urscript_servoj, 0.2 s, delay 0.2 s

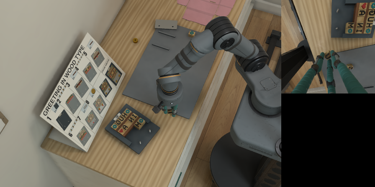R joints 41 -87 27 109 -13 52 93, 414 148 101, -2 0 -100, 88 48 -2, 27. Torso joints 721. Base. Camera 142 825 1644, 24 -40 -88, -91 -41 -6
servoj([0.7075, -1.5159, 0.4649, 1.9080, -0.2273, 0.9143, 1.6239])
rq_move(202)
set_torso([0.721])
set_base([0.000, 0.000, 0.0000])

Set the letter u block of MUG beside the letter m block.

servoj([0.5481, -1.3626, 0.7444, 1.4699, -0.2881, 1.0859, 2.1077])
rq_move(214)
set_torso([0.726])
